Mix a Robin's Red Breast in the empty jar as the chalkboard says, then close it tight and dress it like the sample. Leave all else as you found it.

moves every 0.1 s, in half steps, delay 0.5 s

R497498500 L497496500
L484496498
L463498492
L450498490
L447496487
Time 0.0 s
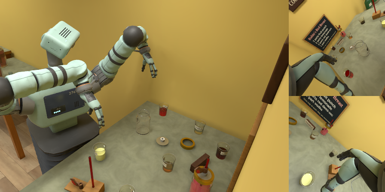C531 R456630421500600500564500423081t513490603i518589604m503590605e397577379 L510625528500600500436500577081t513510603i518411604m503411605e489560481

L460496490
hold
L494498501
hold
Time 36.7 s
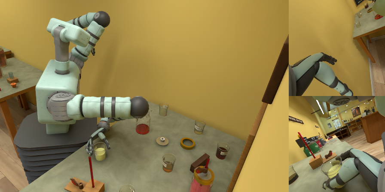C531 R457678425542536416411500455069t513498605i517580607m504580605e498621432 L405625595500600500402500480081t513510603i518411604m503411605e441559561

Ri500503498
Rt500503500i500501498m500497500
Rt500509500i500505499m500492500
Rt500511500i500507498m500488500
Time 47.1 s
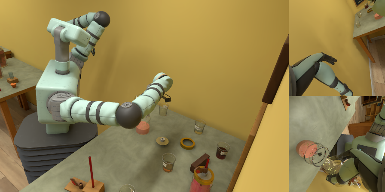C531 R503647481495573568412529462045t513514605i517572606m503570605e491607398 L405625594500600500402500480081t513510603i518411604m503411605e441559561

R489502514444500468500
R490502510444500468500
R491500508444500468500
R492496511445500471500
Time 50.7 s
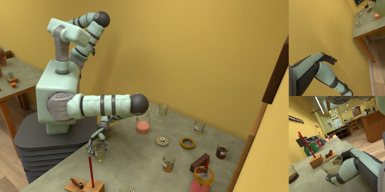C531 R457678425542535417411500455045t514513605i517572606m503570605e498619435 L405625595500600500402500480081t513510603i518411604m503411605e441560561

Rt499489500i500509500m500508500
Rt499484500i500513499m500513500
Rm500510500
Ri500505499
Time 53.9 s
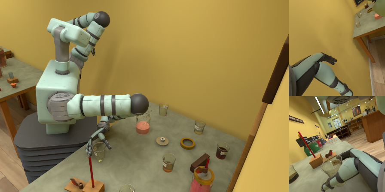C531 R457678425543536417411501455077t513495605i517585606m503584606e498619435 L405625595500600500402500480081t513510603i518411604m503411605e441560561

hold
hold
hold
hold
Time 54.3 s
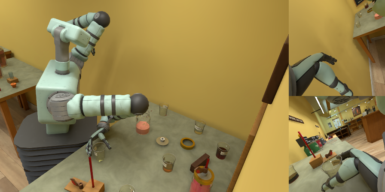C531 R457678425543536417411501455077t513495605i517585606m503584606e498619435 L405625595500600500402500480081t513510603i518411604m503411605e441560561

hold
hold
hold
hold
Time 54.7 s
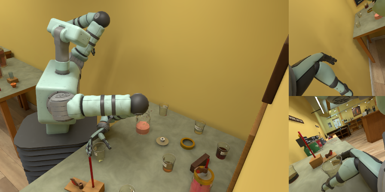C531 R457678425543536417411501455077t513495605i517585606m503584606e498619435 L405625595500600500402500480081t513510603i518411604m503411605e441560561

hold
hold
hold
hold
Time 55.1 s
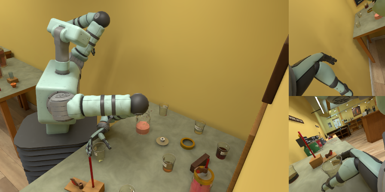C531 R457678425543536417411501455077t513495605i517585606m503584606e498619435 L405625595500600500402500480081t513510603i518411604m503411605e441560561

hold
hold
hold
hold
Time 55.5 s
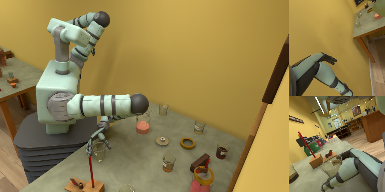C531 R457678425543536417411501455077t513495605i517585606m503584606e498619435 L405625595500600500402500480081t513510603i518411604m503411605e441560561

hold
hold
hold
hold
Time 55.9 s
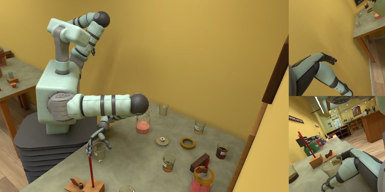C531 R457678425543536417411501455077t513495605i517585606m503584606e498619435 L405625595500600500402500480081t513510603i518411604m503411605e441560561

hold
hold
hold
hold
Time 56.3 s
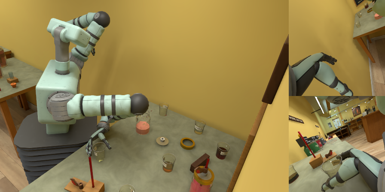C531 R457678425543536417411501455077t513495605i517585606m503584606e498619435 L405625595500600500402500480081t513510603i518411604m503411605e441560561

hold
hold
hold
hold
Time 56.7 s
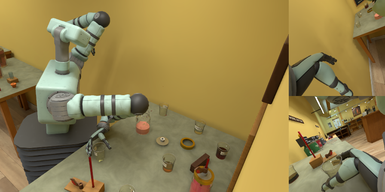C531 R457678425543536417411501455077t513495605i517585606m503584606e498619435 L405625595500600500402500480081t513510603i518411604m503411605e441560561

hold
hold
hold
hold
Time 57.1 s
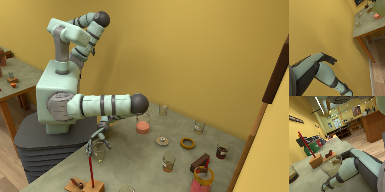C531 R457678425543536417411501455077t513495605i517585606m503584606e498619435 L405625595500600500402500480081t513510603i518411604m503411605e441560561

R486478522
R477456550500498500500
R483442572507486498500
R500434586515472496500
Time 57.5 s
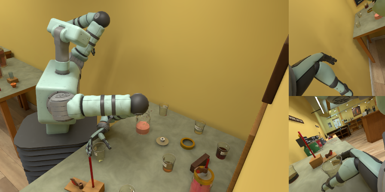C531 R457678425543536417411501455077t513495605i517585606m503584606e498619435 L405625595500600500402500480081t513510603i518411604m503411605e441560561

R525434589524462495500
R549440585526458495500
R569446572528458496500
R583450563526456499500
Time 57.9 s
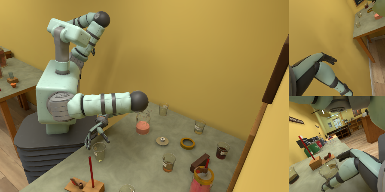C531 R454671435546537420413502451077t513495605i517585606m503584605e497616442 L405625594500600500402500480081t513510603i518411604m503411605e441560561

R596456552524456501500
R604462541520456503500
R611468529516458505500
R617472518514460505500
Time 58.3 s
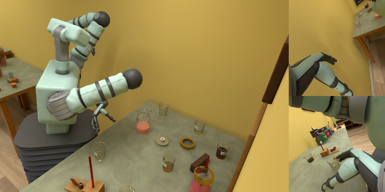C531 R464658455568549445431516429077t513495605i517585606m503584605e488592453 L404625595500600500402500480081t513510603i518411604m503411605e441560561

R620480503511462506500
R623486493506462505500
R623492483502466504500
R622496475499468504500
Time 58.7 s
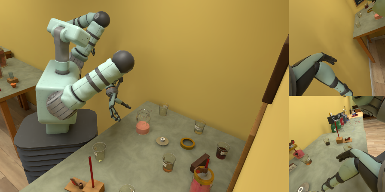C531 R487651466578558477456526414077t513495605i517585606m503584605e480575445 L405625595500600500402500480081t513510603i518411604m503411605e441560561

R619502465496472505500
R617506458493474502500
R616510452490476500500
R614514448490478500500
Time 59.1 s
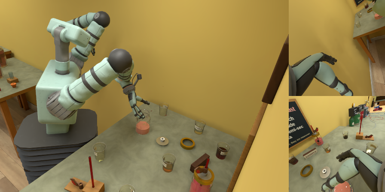C531 R514648466578563501478529407077t513495605i517585606m503584605e480572432 L405625595500600500402500480081t513510603i518411604m503411605e441560561

R611518443488480499500
R607520438488482496500
R604524436486482495500
R603528433485484494500
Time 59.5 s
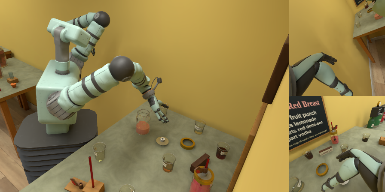C531 R540650459574565513496524403077t513495605i517585606m503584605e483576422 L405625595500600500402500480081t513510603i518411604m503411605e441560561

R600532430485484494500
R597536431485486494500
R587538438486492492500
R570538450489496492500
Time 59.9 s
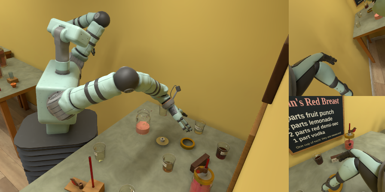C531 R564654448573566517510515402077t513495605i517585606m503584605e488585417 L405625595500600500402500480081t513510603i518411604m503411605e441559561

R540526470
R514510488498498496500
hold
R497498498498500499500
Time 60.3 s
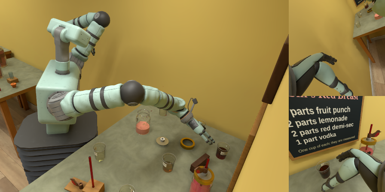C531 R586662435574565517520503402077t513495605i517585606m503584605e494599416 L405625594500600500402500480081t513510603i518411604m503411605e441559561

hold
hold
hold
hold
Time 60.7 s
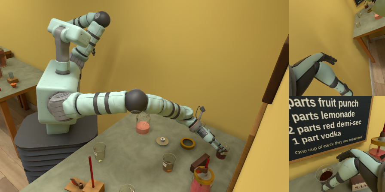C531 R592665431575564517521500402077t513495605i517585606m503584605e495604417 L405625594500600500402500480081t513510603i518411604m503411605e440559561

R497496498
hold
hold
hold
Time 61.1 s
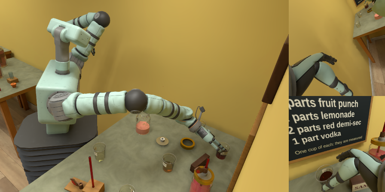C531 R592666431575564516521500402077t513495605i517585606m503584605e496605418 L405625594500600500402500480081t513510603i518411604m503411605e441560561

hold
hold
hold
hold
